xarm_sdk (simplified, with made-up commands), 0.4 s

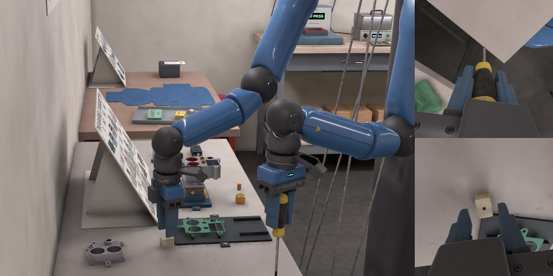R 545 -90 50, 0 0 -100, 2 -100 0, 38. L 420 216 178, 0 0 -100, -98 -20 0, 29. Base. Camera 1120 1278 746, -43 -86 -30, -90 44 2
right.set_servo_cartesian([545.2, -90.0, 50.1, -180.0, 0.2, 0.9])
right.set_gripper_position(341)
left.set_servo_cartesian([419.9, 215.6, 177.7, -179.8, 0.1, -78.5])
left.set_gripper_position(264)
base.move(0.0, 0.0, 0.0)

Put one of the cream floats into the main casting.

right.set_servo_cartesian([545.8, -90.4, 28.4, -180.0, 0.1, 1.0])
left.set_servo_cartesian([420.4, 215.7, 177.6, -179.9, 0.1, -78.5])
left.set_gripper_position(0)
base.move(0.1, 0.1, 0.0)
